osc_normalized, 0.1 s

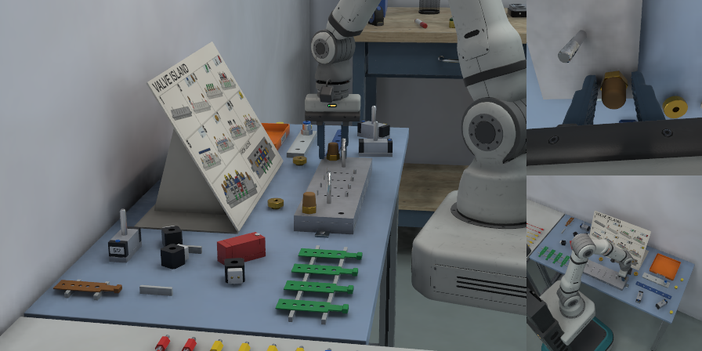R 424 -136 45, 0 0 -100, 96 29 0, 34. Camera -178 1516 566, 40 -86 -31, -91 -41 -2

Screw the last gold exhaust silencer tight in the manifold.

[0.000, 0.000, 0.000, 0.000, 0.000, 0.000, 1.00]
